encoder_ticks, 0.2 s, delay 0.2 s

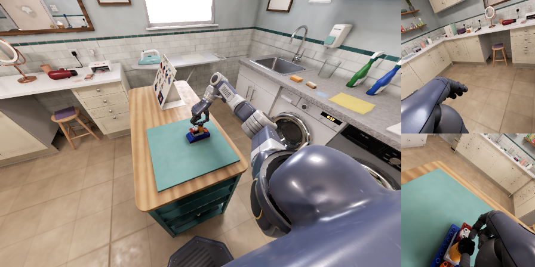R joints 42 76 -58 35 94 -101 -88, 564 -347 103, -7 2 -100, 13 99 2, 16, tips 17 25 107, 18 67 108, 6 45 63, -10 42 56, -22 41 51. L joints -37 -58 133 139 96 -90 27, 234 389 246, 35 -17 -92, -79 -58 -19, 96, tips 15 12 123, 21 -106 124, 4 -106 125, -13 -107 122, -28 -104 102. Torso joints 588. Base. Head -33 45. Camera 100 -45 592, 59 -39 -71, -55 -84 0
2525,2916,1387,2444,3118,899,1044,16,17,25,107,18,67,108,6,45,63,-10,42,56,-22,41,51,1632,1392,3560,3628,3143,1029,2352,96,15,12,123,21,-106,124,4,-106,125,-13,-107,122,-28,-104,102,588,0,0,2048,1670,2563

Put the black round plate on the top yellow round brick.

2523,2911,1387,2437,3114,904,1036,0,17,29,105,19,61,106,6,45,62,-10,42,56,-21,41,51,1632,1391,3560,3628,3143,1029,2352,96,15,12,123,21,-106,124,4,-106,125,-13,-107,122,-28,-104,102,588,0,0,2048,1670,2563
